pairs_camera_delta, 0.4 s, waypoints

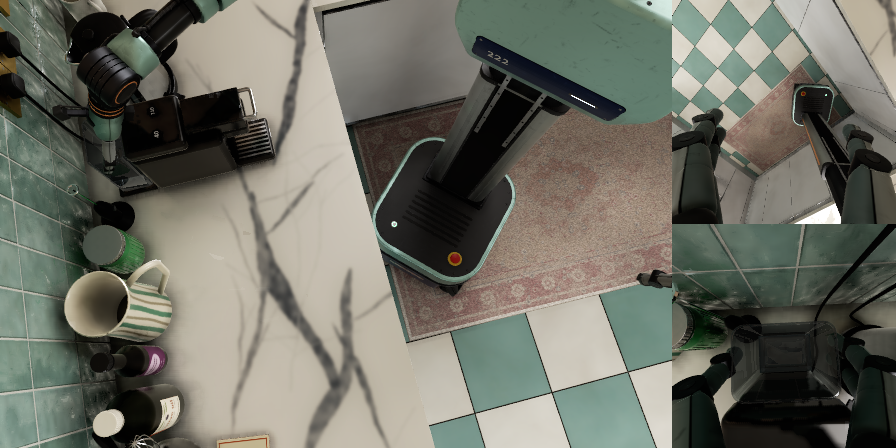R -456 -159 1020, -42 31 85, -25 -94 22, 94, tips 0 -55 146, 12 56 147, -12 56 147. L 488 112 692, 1 24 97, -86 -50 13, 126, tips 0 75 145, 12 -74 147, -12 -74 147. Camera 1996, -1 -24 -97

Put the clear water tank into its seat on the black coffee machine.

R: position x=+1 y=+2 z=+6 grip=-15 thumb thumb_x=+0 thumb_y=+27 thumb_z=-1 index index_x=+0 index_y=-21 index_z=+0 middle middle_x=+0 middle_y=-21 middle_z=+0 | L: position x=+0 y=+0 z=+0
